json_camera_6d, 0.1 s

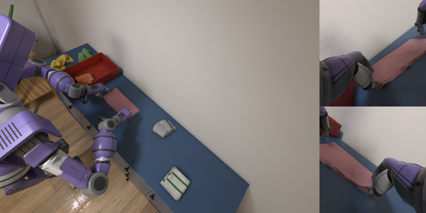R -226 66 1071, 6 25 97, 60 -78 16, 17, tips 15 24 125, 15 70 125, 7 44 74, -10 40 66. L -392 -87 1134, 15 32 94, -78 62 -9, 18, tips 15 -24 125, 15 -70 125, 7 -43 74, -10 -40 66. Base. Camera 1000, 16 -53 -83
{"right": {"position": [-0.226, 0.066, 1.071], "rotation": [-0.794, -0.573, 0.203, 0.605, -0.780, 0.164], "gripper": 0.017, "thumb": [0.015, 0.024, 0.125], "index": [0.015, 0.070, 0.125], "middle": [0.007, 0.044, 0.074], "ring": [-0.010, 0.040, 0.066]}, "left": {"position": [-0.392, -0.087, 1.134], "rotation": [0.610, 0.716, -0.340, -0.779, 0.621, -0.088], "gripper": 0.018, "thumb": [0.015, -0.024, 0.125], "index": [0.015, -0.070, 0.125], "middle": [0.007, -0.043, 0.074], "ring": [-0.010, -0.040, 0.066]}, "base": [0.000, 0.000, 0.000]}

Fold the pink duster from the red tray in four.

{"right": {"position": [-0.227, 0.066, 1.072], "rotation": [-0.794, -0.573, 0.203, 0.604, -0.779, 0.165], "gripper": 0.017, "thumb": [0.015, 0.024, 0.125], "index": [0.015, 0.069, 0.125], "middle": [0.007, 0.044, 0.075], "ring": [-0.010, 0.040, 0.066]}, "left": {"position": [-0.392, -0.087, 1.134], "rotation": [0.610, 0.716, -0.340, -0.780, 0.619, -0.094], "gripper": 0.017, "thumb": [0.015, -0.024, 0.125], "index": [0.015, -0.070, 0.125], "middle": [0.007, -0.044, 0.073], "ring": [-0.010, -0.040, 0.066]}, "base": [0.000, 0.000, 0.000]}
